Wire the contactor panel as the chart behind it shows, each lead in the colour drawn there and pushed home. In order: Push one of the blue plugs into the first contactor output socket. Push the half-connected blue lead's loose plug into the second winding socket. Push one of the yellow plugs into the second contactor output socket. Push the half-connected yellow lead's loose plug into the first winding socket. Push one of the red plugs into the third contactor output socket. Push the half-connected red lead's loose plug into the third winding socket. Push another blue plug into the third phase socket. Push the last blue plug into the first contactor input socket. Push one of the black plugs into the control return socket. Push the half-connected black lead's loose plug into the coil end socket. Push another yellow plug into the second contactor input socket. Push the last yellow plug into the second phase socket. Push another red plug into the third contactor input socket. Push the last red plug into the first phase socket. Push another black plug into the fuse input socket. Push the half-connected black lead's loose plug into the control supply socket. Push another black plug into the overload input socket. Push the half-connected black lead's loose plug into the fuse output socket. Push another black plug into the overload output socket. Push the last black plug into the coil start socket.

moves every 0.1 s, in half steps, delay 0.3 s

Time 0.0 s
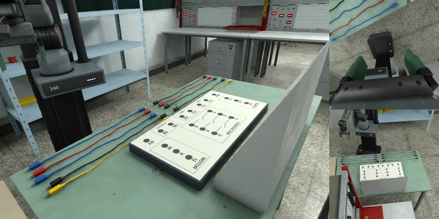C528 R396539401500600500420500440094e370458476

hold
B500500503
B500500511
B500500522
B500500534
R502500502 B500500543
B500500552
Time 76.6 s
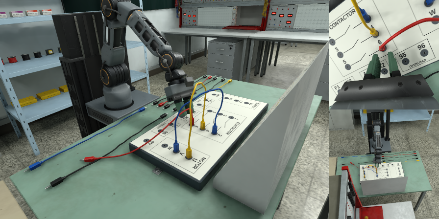C528 R517592414525588460415500447022e451503482

R442464502520480516500
R434472501520478518500
R429480497520478520500
R427488493518478522500
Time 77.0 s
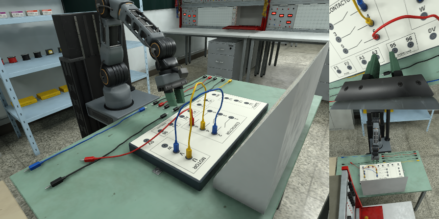C528 R509584416522593472421500438027e444501486

R424496488518478522500
R422502486519478524500
R422506484517476526500
R422512482517476526500
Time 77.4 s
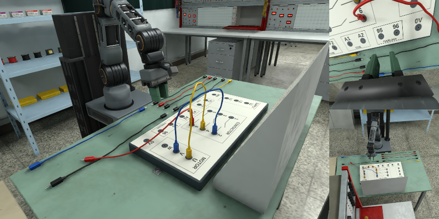C528 R493578416510599491434500425028e442501487

R420516482515478527500
R422520480513478527500
R426520479511476527500
R428522479511476527500
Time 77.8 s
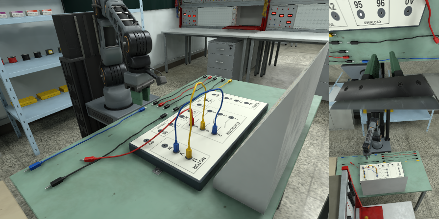C528 R476579412493600505449501414028e442502482

R432522479509478527500
R436522478507480527500
R442522482507480525500
R450522483504482524500
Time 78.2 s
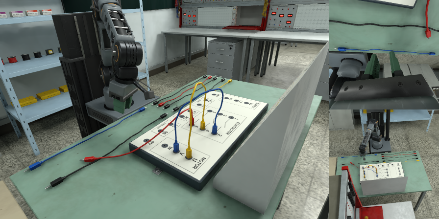C528 R461582409475596511463500407028e443504476

R458518484502484522500
R467516487502486518500
R475512490503488514500
R483510494501492510500
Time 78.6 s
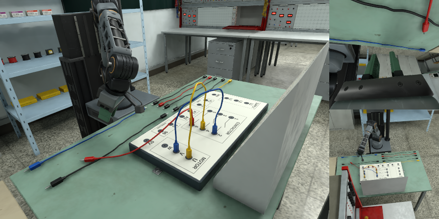C528 R446588404454588510479500402028e443506470

hold
hold
R502498500500500500500
hold
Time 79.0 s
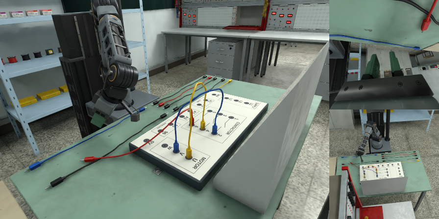C528 R440591402443582507488500401028e444507468

R500500500
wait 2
R504504483501496508500
R509508465502492516500
R513514450502488522500
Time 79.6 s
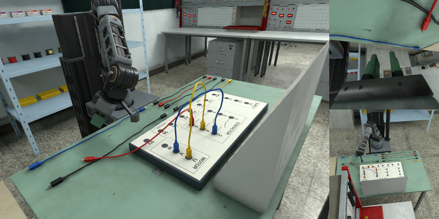C528 R440591402443582507488500401028e444507468

R514514442502486524500
R516516436501486526500
R515518434499484528500
R514516440499484528500
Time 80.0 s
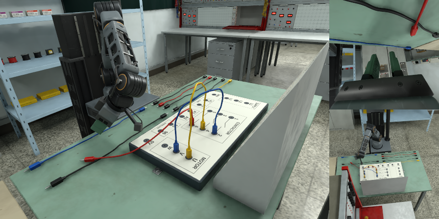C528 R442593395435575504493500400028e448511461

R515516446499486526500
R512516461498488520500
R508514475498490516500
R503506488
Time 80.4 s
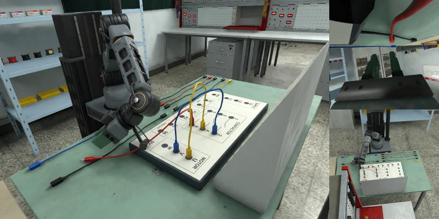C528 R446597380419558496506500400028e455521449

R502502496500498502500
hold
hold
hold
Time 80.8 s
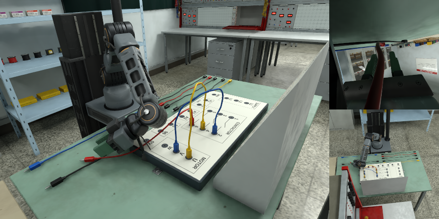C528 R447599375414550490511500401028e459527444

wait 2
R486500499
R472502499
R459504496
R455508496
R470516497
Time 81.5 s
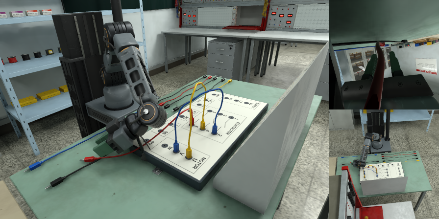C528 R447599375414550490511500401028e458527444

R490524499
R500524500
R500516500
R500508500
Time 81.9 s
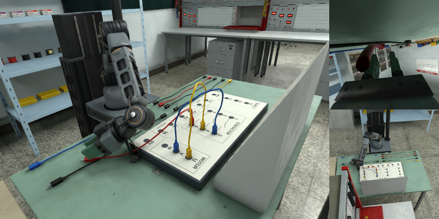C528 R438601374414550490511500401028e455526443

hold
R500500500
R500500500500500500472
hold
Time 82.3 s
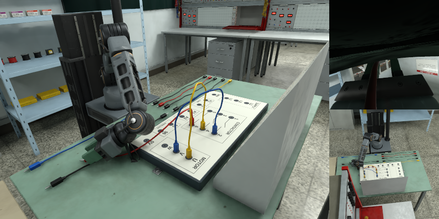C528 R438605374414550490511500401028e455528442

hold
hold
hold
hold
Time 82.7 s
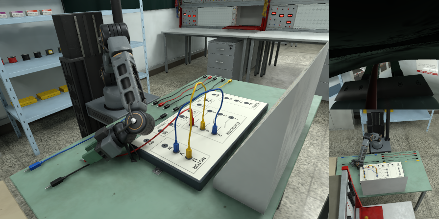C528 R438605374414550490511500401028e455528442

hold
hold
R500490500
R500480500
R504474502501504492500
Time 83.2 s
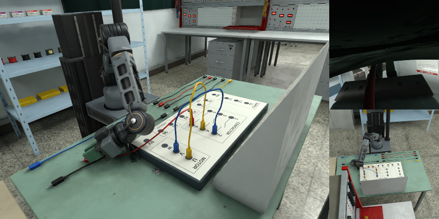C528 R438605374414550490511500401012e455528442

R508470501502508482500
R514470503501510474500
R521474506501512470500
R529476507501514468500
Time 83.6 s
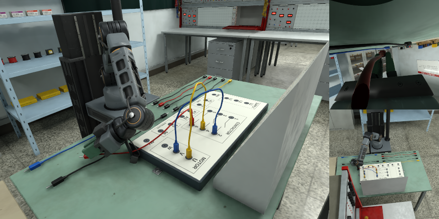C528 R438601374416554492509500400012e455526443

R535478507501516466500
R541482508499516466500
R543486508499516466500
R547486507497516466500
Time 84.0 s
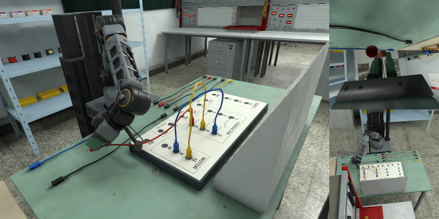C528 R443595375428570499501500400012e452522447

R551486507497516466500
R555488509495516466500
R555490509495516466500
R555492509495514466500
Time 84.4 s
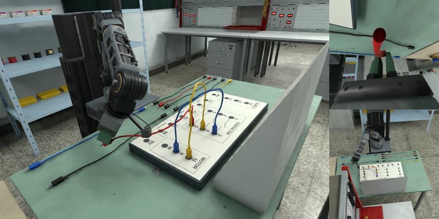C528 R454591377452588506487500401012e450519449

R555492507493516467500
R555494507491516467500
R555496507489516467500
R555496507489516467500
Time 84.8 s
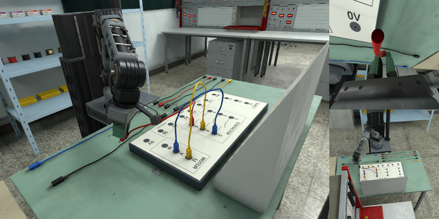C528 R466589379477597506476500403012e450517452

R553496505489514467500
R549498503487514469500
R547500503485516469500
R543500504485516469500
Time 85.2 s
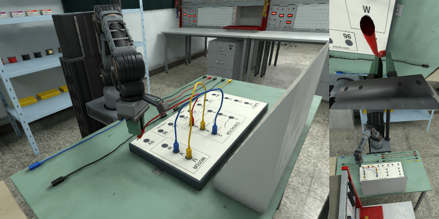C528 R477588380499600500465500406012e449514457

R538500502485516469500
R534504501485514469500
R528504501485514473500
R520504500486512477500
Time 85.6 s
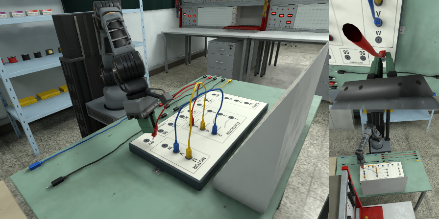C528 R488588381524596487453500412012e447510461

R512506499488508483500
R504504500493506493500
R500502500498502498500
hold
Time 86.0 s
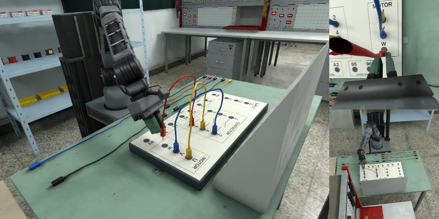C528 R494589381540588473444500417012e446508466

hold
hold
hold
hold
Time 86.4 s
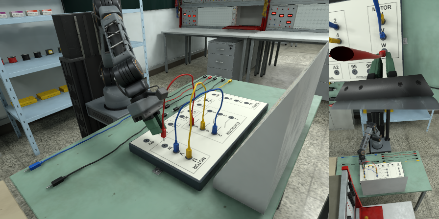C528 R494590381542586471443500418012e446508466

R502510500
R502518502
R502520502
R500518500
R500516500
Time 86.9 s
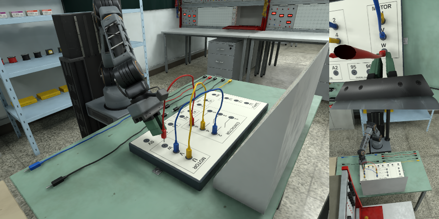C528 R495591381541586471443500418012e446508466

R500514500
hold
hold
R500502500
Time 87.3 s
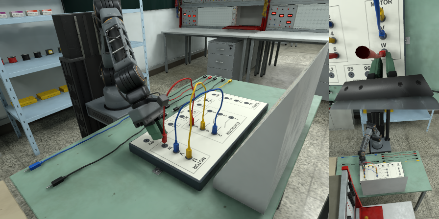C528 R495595381542586471443500418012e447509464

hold
R500504500
R500516500
R500530500
R500534500
R500538500
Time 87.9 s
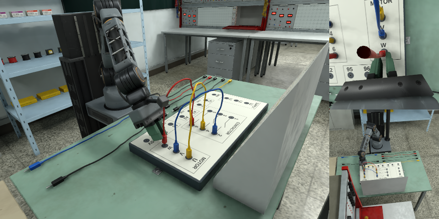C528 R495596381542586471443500418012e447509464

R500536500
hold
R500520500507500505500
R500504500
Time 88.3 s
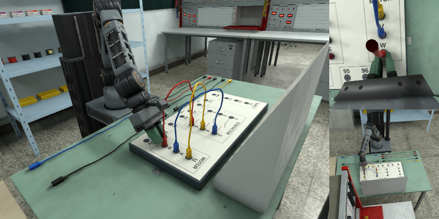C528 R495598381544584469443499418012e447510462

R500498500
R500496500
hold
hold
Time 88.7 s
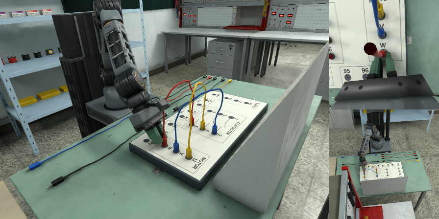C528 R495598381542586471443500418012e447510463

R498496500500500500510
hold
hold
hold
R500498502
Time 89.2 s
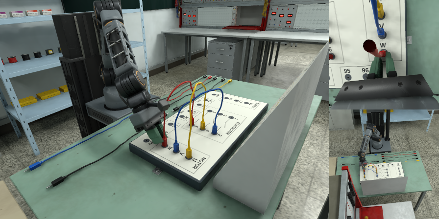C528 R495598381542586471443500418012e447510463

hold
R500500500
R496496502
R491488507
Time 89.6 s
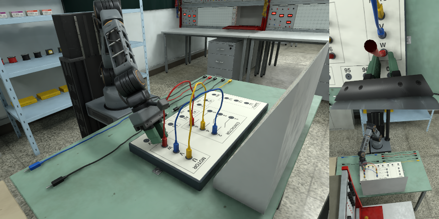C528 R495597381542586471443500418022e447509463

R483478512502504504500
R477472514507510509500
R476466519511518513500
R476462523514522517500
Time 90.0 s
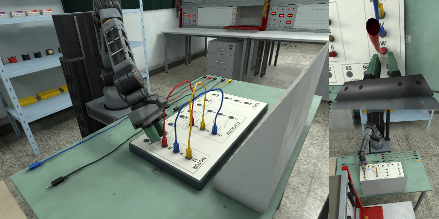C528 R494596382542586471443500418022e446509464

R476458524516524518500
R477456526518528518500
R477456528520528518500
R477458530522528516500
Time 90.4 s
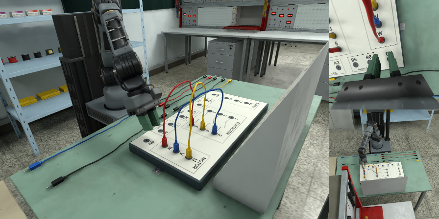C528 R488588387528593475432500426022e445506470

R479462532522528514500
R480466536522526514500
R478474538523526514500
R476480541523528512500
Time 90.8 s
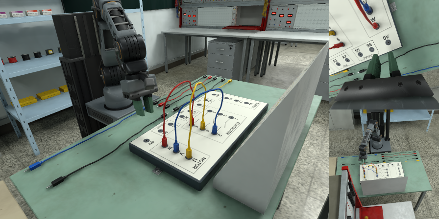C528 R482578393511598485418500443022e444504475

R476488543523528510500
R478496544525526510500
R479504546527526507500
R479510548527526505500
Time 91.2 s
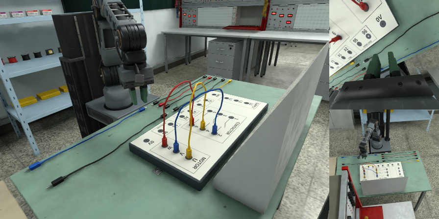C528 R477572402500600500408500461022e443503477

R479514548525526506500
R481520546525528506500
R483522546526528503500
R483524548526526501500
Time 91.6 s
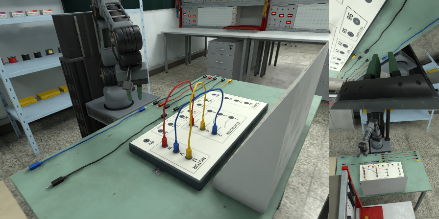C528 R472573412497598520402501481022e442503478

R485528546526526499500
R485530546526528497500
R484532544526528497500
R486532544526526495500
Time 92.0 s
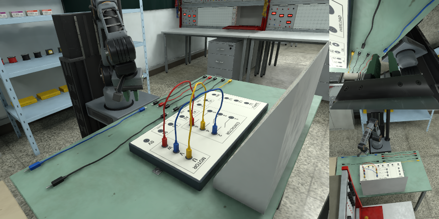C528 R468579423501592539400500502022e441503478

R488532541525526493500
R490532539525526493500
R492530537523526494500
R491530533523528492500
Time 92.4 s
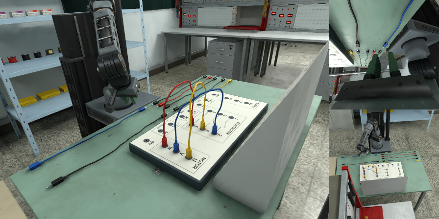C528 R465586433513582555403501523022e439503477

R493528531523528490500
R495526527523526488500
R496522524521526488500
R498518520519526488500
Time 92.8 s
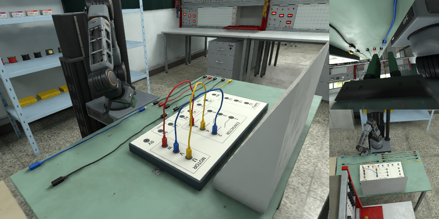C528 R463593441531569565410500543022e438504474

R501514514515520488500
R501512508513516489500
R500508504507510493500
hold
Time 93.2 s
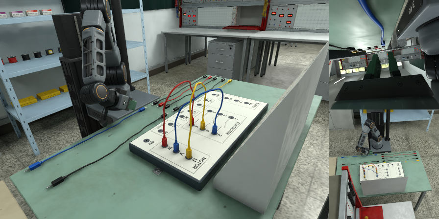C528 R462597446550555567420500560022e435505469

hold
hold
hold
hold
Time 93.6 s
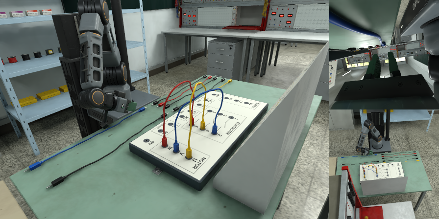C528 R462599446556550566423501564022e434507466

hold
R511502513
R523504526
R532508539
R534510543502502500500
R525518532
R512528515500500500500
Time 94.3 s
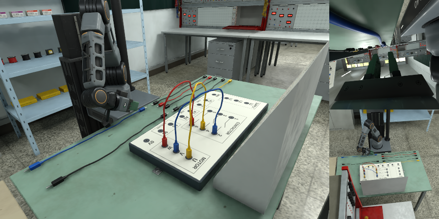C528 R464599448556550566423501564022e435506467

R504526504
R502518500
hold
hold
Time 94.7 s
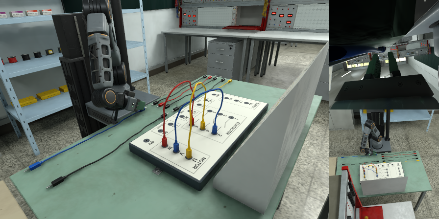C528 R470603456556550566424500565022e437506467

R500500500500500500478
hold
hold
hold
hold
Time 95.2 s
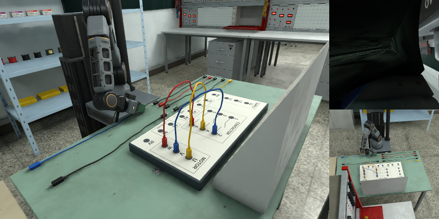C528 R471606456556550566424500565022e437507465

hold
hold
hold
R498492500
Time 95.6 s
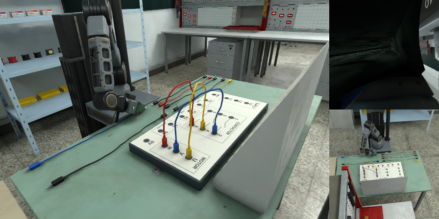C528 R471606456556550566424500565012e437507465

R500482500498500502500
R502474504494496505500
R505470510491490507500
R510470519485484512500
R517474526481480514500
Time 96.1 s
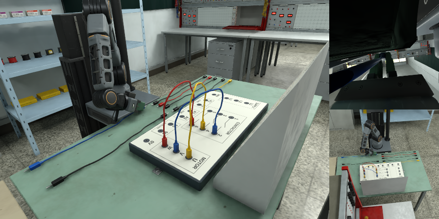C528 R471604456556550566424500565012e437506467

R524476534479478514500
R530478539477476514500
R537480545475474513500
R543484546475474511500
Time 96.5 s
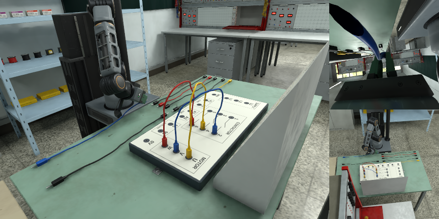C528 R474597461541564565416500554012e438502481

R547486546475476509500
R553486545475476509500
R557486543475476507500
R560488538475476507500
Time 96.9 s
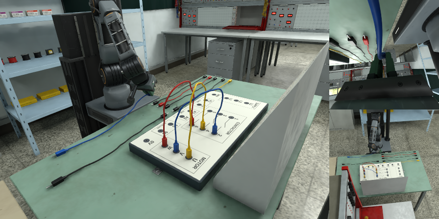C528 R482593471522579557407500536012e435500496

R565490532474476505500
R569492525474476503500
R572492517474476503500
R577492506474476501500
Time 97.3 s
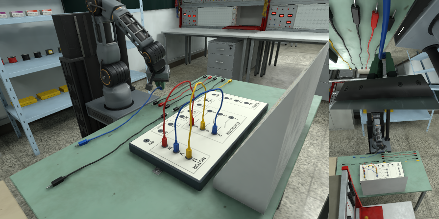C528 R495590480508590543402500518012e431500500

R578496496474476499500
R579496490472474499500
R579496484472474497500
R580498478473476495500
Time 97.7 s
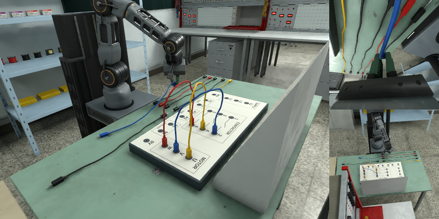C528 R511588484500597524400500499012e439500496

R578498474473476495500
R578498472473476495500
R575498470473474491500
R573500469473474489500
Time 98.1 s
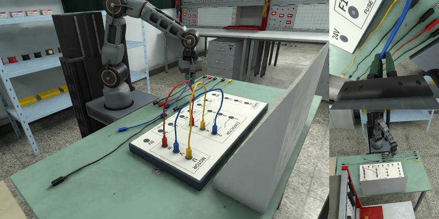C528 R527588481499600506402500482012e452502494

R569502467473476489500
R567502467475476488500
R561502470475474486500
R555502470477474486500
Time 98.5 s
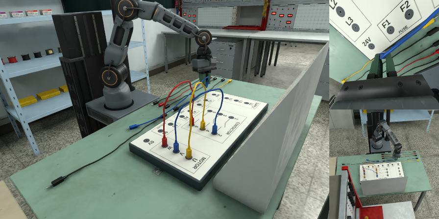C528 R546588474507598483408500461012e463506493

R546502475478478486500
R538506478480480486500
R526506483485482487500
R517508488489488491500
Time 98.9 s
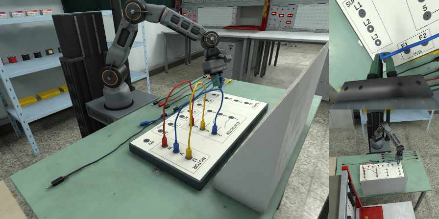C528 R559588467521593468417500445012e470509493

R508506495493494495500
hold
hold
hold
